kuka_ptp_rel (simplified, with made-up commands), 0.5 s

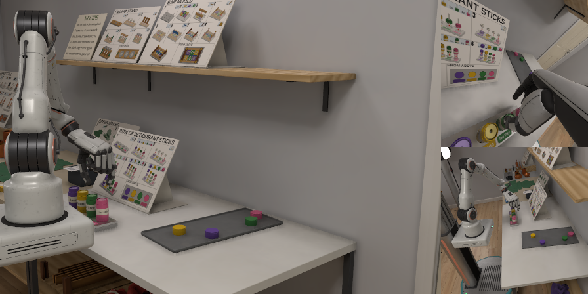R joints -64 20 115 -63 75 110, 387 355 146, 3 -1 -100, 75 -66 2, 32, tips 21 29 176, 22 103 178, 9 62 105, -14 55 91, -30 57 83. Torso joints 517. Base. Camera -337 -1416 626, 57 80 -19, 82 -58 1

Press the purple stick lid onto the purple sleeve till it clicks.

PTP_REL {A1 13.66, A2 -4.54, A3 10.32, A4 -5.13, A5 -13.87, A6 1.19}
GRIP(31.8)
SET_ring({ring_x -0.6, ring_y 1.3, ring_z 2.4})
SET_little({little_x 0.1, little_y -0.7, little_z 1.4})
